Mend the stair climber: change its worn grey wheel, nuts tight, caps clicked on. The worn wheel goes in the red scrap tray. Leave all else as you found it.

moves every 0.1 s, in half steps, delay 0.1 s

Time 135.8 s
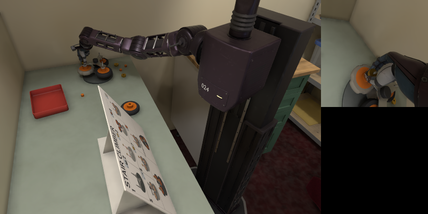C540 R398659529500600499433501574018t516525604i520555605m505556605r492534552l483533547e478619490

R503496500501398501500r500500498l500500498
R503496500500410503500r500500498
R501496501500428503500t499511497i499496499m500494498r500500499
R500496500499460501500t500502500i500499500m500499500r500500501l500500501
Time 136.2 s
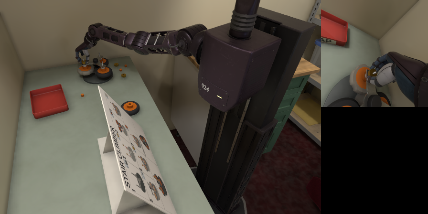C540 R398659529501600500401501515018t515525604i520555605m504555605r492534549l482533545e480615495

R501496499500498500500t500499500i500502500m500502500
R503498497501542499500t499497500i500504500m500505500
R504498499501572501500
R504498496501592501500m500502500
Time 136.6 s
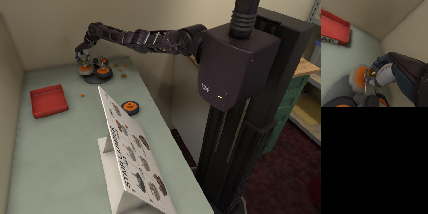C540 R398659530501600500403501522024t516521605i520558605m504558605r492534550l482533546e479613495

R503498494500608500500i500499500
R500498494500614500500t497504500i500496500m501496500r500500505l500500504
R499498496501604501500
R499498496501594501500i500501500m501496500
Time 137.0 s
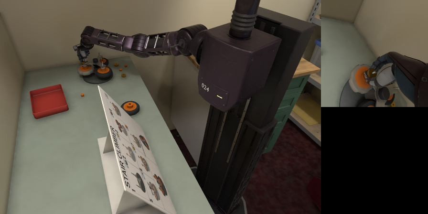C540 R399659530500600500442501581023t514522605i520557605m505557605r492533553l482533548e479618492

R501498499500574500500t500505499i499499500m500499500
R504496499500542500500t502513496i499494499m500495498r500500498l500500499
R503498497500502500500t503521493i499490498m499491496l501500498
R504498499500458500500i499491497m499491496r500500497
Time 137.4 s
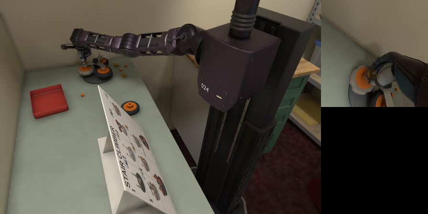C540 R398659529500600500480500598020t512524605i520556605m505556605r492534554l482533549e468613483

R503498500500428500500t504521493i499489497m500490497l501500498
R503498500500406500500r500500498l500500498
R504496499499392501500m500492497r500500498l500500498
R501496499499386501500t501521492i498490497r500500498l500500498
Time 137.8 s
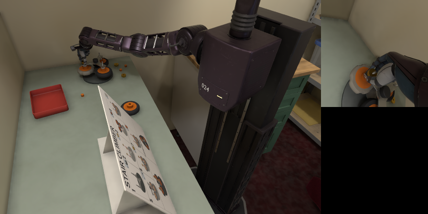C540 R398659530501600500435501576018t515524605i521556605m505555605r492534551l483533546e478617491

R501496499499398501500
R500496497500410503500r500500498l500501498
R500496497500424503500t499514496i498492498m501495498
R500496497501456501500t500504499i500498499m500498499r500500501l500500501
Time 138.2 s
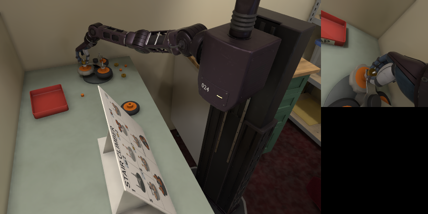C540 R398659530500600499401500517018t516525604i521556605m504555604r492533549l482534544e481614496

R502496496500492500500t500499500i500501500m500501500
R502498496501536499500t500497500i500504500m500504500r500500501
R504498496500570500500t500497500i500505500m500505500e532542508
R504498496500592500500i500503500m500503500
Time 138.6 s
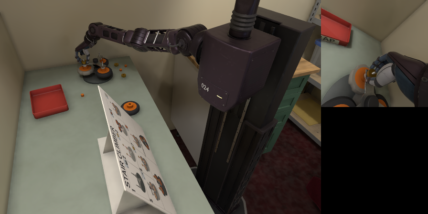C540 R398659530501600500402501520024t516521605i521558605m504557604r492533550l482533545e479612495

R503498497500606500500t499498500r500500501
R499500496501614501500t496505500i499495500m501497501r499500505l500500505
R499498496501604501500
R502498496500588500500i499495500m501496500
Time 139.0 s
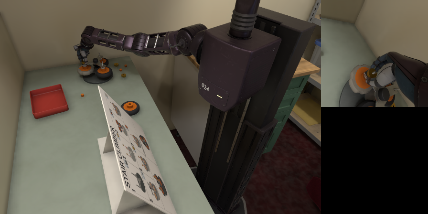C540 R398659530500600499440500580024t514522605i520558605m505558605r492533553l482533548e480617493

R503498497501576499500t501505498i500499499m500498499l500500501
R503498497501552499500t503514496i499496499m500496498r500501499l500500498
R502496496500518500500t504521493i499492498m500493497r500500497
R503498497500472500500t505521493i499491498m500492497l501500498
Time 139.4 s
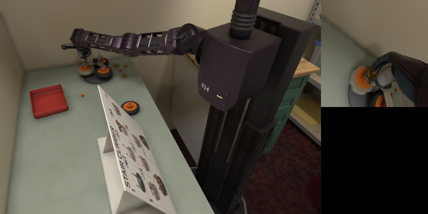C540 R398659529500600500480500598020t511524604i520556605m505556605r491534554l482533549e469612484

R503498500500436500500t505521493i499490497m500491497r500500498l501501498e549538539
R503498500500414500500r500500498
R503498500499396501500r500500498l500500498
R501498499500384500500r500500498l500500498
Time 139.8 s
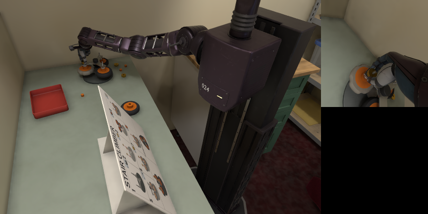C540 R399659530500600500441500580018t513524604i520556605m505554605r491534551l482534547e476618489

R501496499500390500500
R500496497499406501500r500501498l500500498
R499498496499418501500t501517495i499491498m500494498r500500498l500500499
R502498496501446501500t500507498i500497499m500498499r500499500
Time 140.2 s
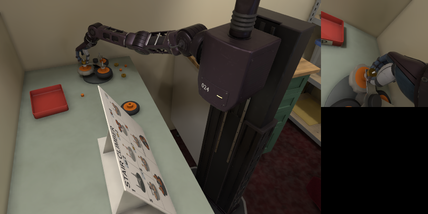C540 R399659530501600499402501521018t514524605i520556605m505554605r492534549l482534544e481615495

R502496496501480501500t500499500i500501500m500501500r500500501l500500501
R502498496501526499500t500498500i500504500m500503500
R503498494500562500500t500497500i500505500m500505500r500500501e531546504
R506500495500586500500i500502500m500504500
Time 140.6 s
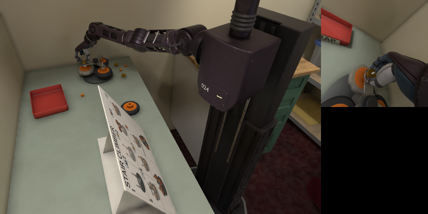C540 R398658530501600500401501517024t513521605i520558605m505556605r492534550l482534545e478612495

R504498496500602500500m500502500
R500500494500612500500t499505500i500496501m500496501r500500505l501499505
R499498496501610501500i500496500m500496501
R499500496501600499500i500495500m500496500
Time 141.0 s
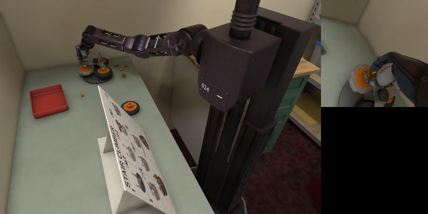C540 R398659529500600499436501577023t513522605i520558606m505557605r492533553l482533548e480619492

R500498497501586499500t501507498i499497499m500498499
R503496497501554499500t503515495i499494498m500495497r500501498l500500498
R504496499500516500500t503521492i499491497m499490495r500500497
R506496500500470500500t502513496i499495499m500492497
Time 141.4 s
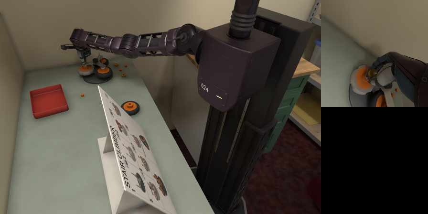C540 R398659529500600500480500598019t513525604i520555605m505557605r492534554l482533549e468613483

R507496502500434500500i499495499r500500498l501500498
R507496502500412500500t501514495i499494498m500492497r500500498
R506496500500394500500t499517494i499493498r500500498l501501498
R504496499500382500500t498519493i499492497m500492496r500500498l500500498
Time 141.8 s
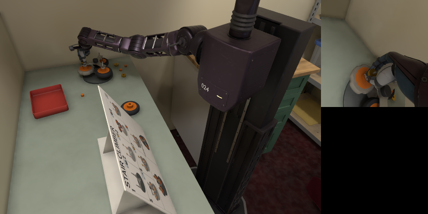C540 R398659529501600500439501580018t516525604i520555605m505556605r492534551l483533546e477618490

R503496500499390501500m500492497r500500498l500500498
R501496501500404503500t497518494m500491497r500501498l500500498
R500496500500418503500
R501494499500446503500
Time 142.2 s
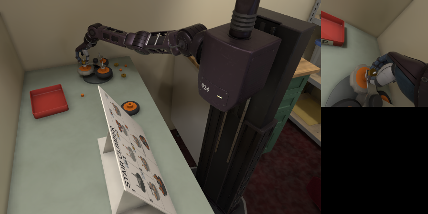C540 R398659529501600500402501520018t516525604i520555604m505556605r492534549l482533544e481615495

hold
Rt497519493i499493498r500501499l500501499
hold
hold
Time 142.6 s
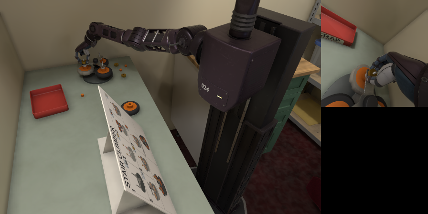C540 R398659530500600499400500504018t515525604i520555604m505556605r492535548l482534543e477610494

Rt498510497i499496499m500496498
R501496499500506500500t501500500i499500500m500499500r500499501l500499501
R501496499500534500500t500498500i500502500m500502500
R503496500501566501500t500496500i500504500m500504500
R506498497501590501500
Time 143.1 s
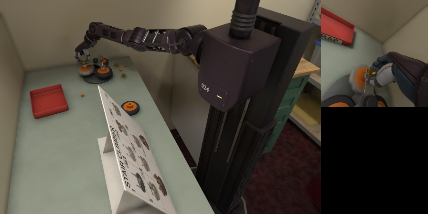C540 R398659530501600499401501513022t516522605i520556605m505556605r492534548l482533544e478612495

R503498494500606500500t500499500m500502500
R500498494500614500500t497505500i500497500m500496500r500500507l500500506
R499498496501604501500t497505500
R500498497501590501500i500497501m500496501
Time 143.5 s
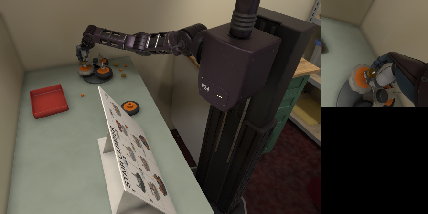C540 R399659530501600499432501573025t515521604i520558605m505559605r492534550l482533545e480617493

R501498499500580500500t500503499i500501500m500499500
R503496497500552500500t502511497i499497499m500495498r500500499l501500499
R503496497500518500500t504519494i499493498m499493496r500500497l501500498
R503500497500472500500t503521493i499492498m499491496e522520515
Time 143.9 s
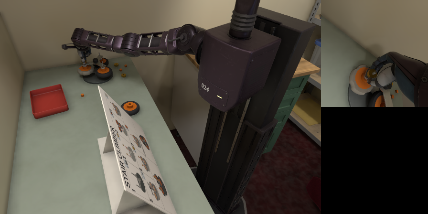C540 R398658529500600500479500598021t512523604i520557605m505556605r492534555l482533549e469612484

R503498500500438500500i499491498m500491497r499500498l500500498
R503498500500414500500r499500498l500500498
R503498500500394500500t502520493r500500498e555522542
R501498499499382501500r500500498l500500498
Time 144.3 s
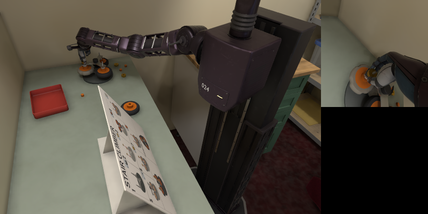C540 R398659530500600500448500585019t513524604i520556605m505555605r491534552l482533547e476617490

R501498499499390501500
R501498499500404503500r500500498l500501498
R500498497501418501500t501516495i499493498m499493498
R500498497501446501500t500506498i499497499m500497499r500501500l501500500
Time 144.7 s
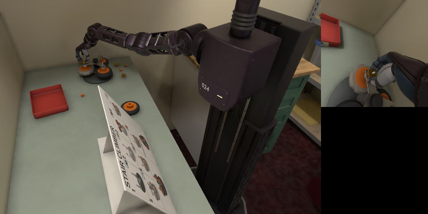C540 R399658530500600499404501527018t513524604i520556605m506555605r492534550l482534545e481615495

R500498497500482500500t500499500i500501500m500501500r500500501l500499501
R502498496501526499500t500498500i500503500m501504500
R504498496501562499500t500497500i500505500m500505500e532550506
R506500495500586500500i500503500
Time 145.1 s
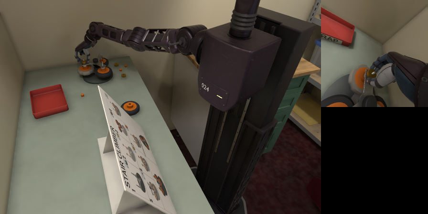C540 R398658530500600499401500511023t513521605i520557605m505556605r492534550l482533545e478612494

R502498496500604500500i500501500
R502500496501616499500t500505500i500496500m500496500r500500506l501500505
R500498497501614501500
R499498496501602501500i500496500m500496500
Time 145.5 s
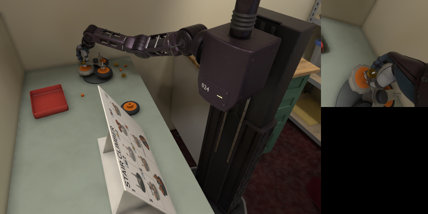C540 R399658530501600499430501571026t513520604i520559605m505559605r492534551l482533546e479619492

R500498497500586500500t500501500i500500501m500501500
R503496497501550499500t502510498i499497500m500497499r500500499l500500499
R504498496501508499500t502517495i499494498m500492497r500500497l500500498
R504498499500460500500i499493498
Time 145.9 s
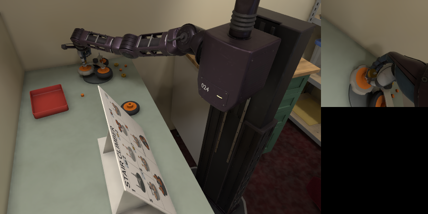C540 R398659529500600499480501598021t512523605i520556606m505557605r492534555l482533550e468613483

R506498500500426500500t502514496m499490497r500500498l501500498
R507496502500404500500t501514496i499493498r500500498l501500498
R506498500500388500500t500517495m500490497r500500498
R503498500500384500500t498519493i499491497m500490496r500500498l500500498
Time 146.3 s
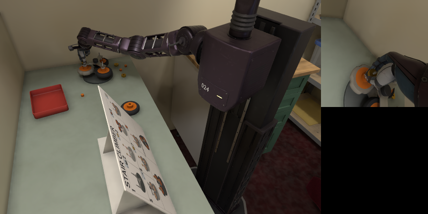C540 R398659529500600500442500581018t515525604i520555605m505556605r492534552l483533547e477618490

R503496500499394501500t498520493r500500498l500500498
R501496499499408501500t497520493r500500498
R501496499500428503500t498512497i499495499m500494498r500500499
R501496499500460503500t500502500i500499500m500499500r500500501l500500501
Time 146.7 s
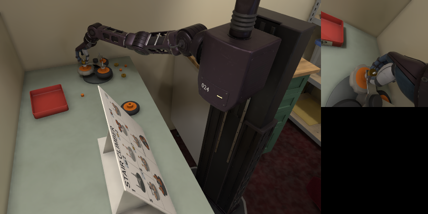C540 R398659529501600499402501522018t515525604i520555605m505555605r492534550l483533545e480614495

R501498499500498500500t500499500i500502500m500502500
R501498499500544500500t500497500i500504500m500504500
R504498499500574500500t499497499i500504500m500505500
R504498496500596500500m500503500
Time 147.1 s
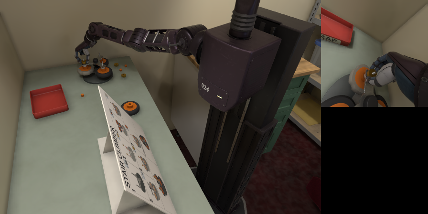C540 R398658530501600500401501516023t516521605i520557605m505557605r492534551l482533546e479613495

R503498494500610500500t499498500r500500501e487522477
R500498494501614501500t497505500i500496500m500495500r500500505l500500504
R499498496501604501500t497505500
R499500496500592500500i500496500m500495500
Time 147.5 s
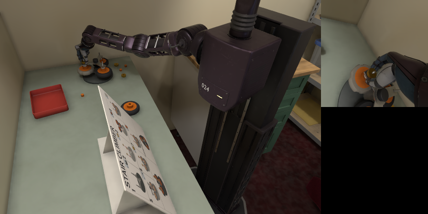C540 R399658530500600499436501577026t515520605i520559605m505559605r492533552l482533547e479618492

R502498496500572500500t500503499i500499500m500499499e438456454
R503496497501538499500t502512497i499496499m500495498r499500498l500500499
R504498499500496500500t503519494i498492498m500491496l500500498
R504498499500454500500t503515496i499494498m500494498r500500497e540530531
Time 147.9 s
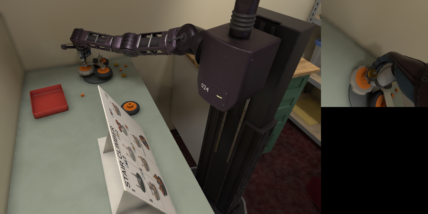C540 R398659529500600500480500598021t512523604i520556605m505557605r492534555l482533549e468612484

R506496500500426500500l501500498
R506498500500406500500t503516495i499493498m500493498r500500498l501501498
R503498500499390501500t501518493i499491497m500493497r500500498
R501496499499388501500t500519493m500493497r500500498l500500498
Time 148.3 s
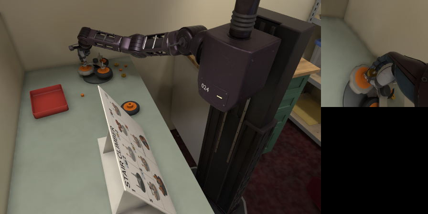C540 R398659530501600500440500580019t515524604i520557605m505555605r492534552l483533547e478617492

R501496499499400501500t500518494i499490497r500500498l500500498
R500496497501412501500r500500498
R500496497499426501500t500512496i499493498m500495498
R500496497499458501500t500503499i500499500m500499500r500500501l500500501
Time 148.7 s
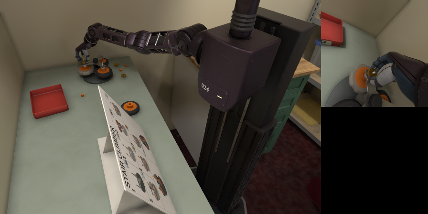C540 R398659530501600500403501522019t515524604i520557605m505555604r492533550l482534544e481614496

R502496496499496501500t500499500i500502500m500502500
R502496496500540500500t500498500i500504500m500504500
R504498496500574500500
R504500496500594500500i500501500e519536496
